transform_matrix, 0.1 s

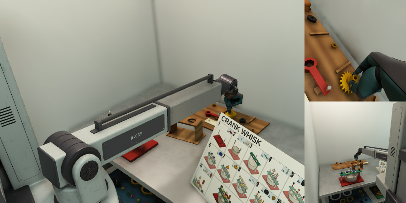R 896 245 906, 0 0 -100, 86 51 0, 0, tips 15 36 121, 16 62 122, 6 34 82, -8 31 75, -17 31 66. Base. Camera -63 -720 1701, 42 78 -47, 84 -52 -11
matrix: -0.509 0.861 0.002 0.896 0.861 0.509 -0.003 0.245 -0.004 0.001 -1.000 0.906; gripper: 0.000; thumb: 0.015 0.036 0.121; index: 0.016 0.062 0.122; middle: 0.006 0.034 0.082; ring: -0.008 0.031 0.075; little: -0.017 0.031 0.066
base: 0.000 0.000 0.000

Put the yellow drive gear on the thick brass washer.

matrix: -0.509 0.861 0.002 0.896 0.861 0.509 -0.003 0.245 -0.004 0.000 -1.000 0.906; thumb: 0.016 0.047 0.116; index: 0.018 0.049 0.119; middle: 0.007 0.033 0.078; ring: -0.008 0.030 0.071; little: -0.016 0.031 0.063
